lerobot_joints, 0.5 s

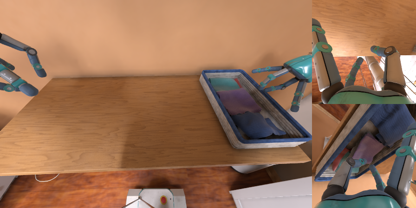R joints 43 66 -64 72 115 -62 -93, 460 -397 90, 0 49 -87, -3 87 49, 15, tips 0 0 119, 98 0 106, 0 28 123, -98 0 106. L joints 47 79 -57 132 -101 68 28, 346 274 211, 11 -22 -97, 81 -55 21, 28, tips 0 29 123, 98 0 107, 0 -12 123, -99 0 106. Torso joints 632. Base. Head 0 48. Camera 155 0 354, 67 0 -74, 0 -100 0
{"right_j1.pos": 43.4, "right_j2.pos": 65.8, "right_j3.pos": -64.2, "right_j4.pos": 71.7, "right_j5.pos": 115.2, "right_j6.pos": -61.8, "right_j7.pos": -92.8, "right_grip.pos": 12, "right_thumb_x.pos": 0.0, "right_thumb_y.pos": -0.3, "right_thumb_z.pos": 119.2, "right_index_x.pos": 98.4, "right_index_y.pos": 0.0, "right_index_z.pos": 106.4, "right_middle_x.pos": 0.0, "right_middle_y.pos": 28.1, "right_middle_z.pos": 123.1, "right_ring_x.pos": -98.4, "right_ring_y.pos": 0.0, "right_ring_z.pos": 106.1, "left_j1.pos": 46.9, "left_j2.pos": 78.8, "left_j3.pos": -57.5, "left_j4.pos": 132.0, "left_j5.pos": -101.0, "left_j6.pos": 67.9, "left_j7.pos": 28.4, "left_grip.pos": 22, "left_thumb_x.pos": 0.0, "left_thumb_y.pos": 29.4, "left_thumb_z.pos": 123.1, "left_index_x.pos": 98.3, "left_index_y.pos": 0.0, "left_index_z.pos": 106.6, "left_middle_x.pos": 0.0, "left_middle_y.pos": -11.6, "left_middle_z.pos": 122.9, "left_ring_x.pos": -98.9, "left_ring_y.pos": 0.0, "left_ring_z.pos": 105.9, "t1.pos": 631.7, "forward.pos": 0.0, "left.pos": 0.0, "turn_left.pos": 0.0, "pan.pos": 0.0, "tilt.pos": 48.0}

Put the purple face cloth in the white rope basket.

{"right_j1.pos": 48.7, "right_j2.pos": 75.0, "right_j3.pos": -69.5, "right_j4.pos": 92.0, "right_j5.pos": 103.0, "right_j6.pos": -58.6, "right_j7.pos": -59.5, "right_grip.pos": 12, "right_thumb_x.pos": 0.0, "right_thumb_y.pos": 0.3, "right_thumb_z.pos": 119.1, "right_index_x.pos": 100.0, "right_index_y.pos": 0.0, "right_index_z.pos": 104.7, "right_middle_x.pos": 0.0, "right_middle_y.pos": 28.2, "right_middle_z.pos": 123.1, "right_ring_x.pos": -98.3, "right_ring_y.pos": 0.0, "right_ring_z.pos": 105.8, "left_j1.pos": 46.8, "left_j2.pos": 78.8, "left_j3.pos": -57.5, "left_j4.pos": 132.1, "left_j5.pos": -101.0, "left_j6.pos": 67.9, "left_j7.pos": 28.4, "left_grip.pos": 22, "left_thumb_x.pos": 0.0, "left_thumb_y.pos": 29.5, "left_thumb_z.pos": 123.1, "left_index_x.pos": 98.7, "left_index_y.pos": 0.0, "left_index_z.pos": 106.5, "left_middle_x.pos": 0.0, "left_middle_y.pos": -11.4, "left_middle_z.pos": 122.8, "left_ring_x.pos": -99.3, "left_ring_y.pos": 0.0, "left_ring_z.pos": 105.6, "t1.pos": 631.6, "forward.pos": -0.1, "left.pos": 0.0, "turn_left.pos": 0.0, "pan.pos": 0.1, "tilt.pos": 48.0}
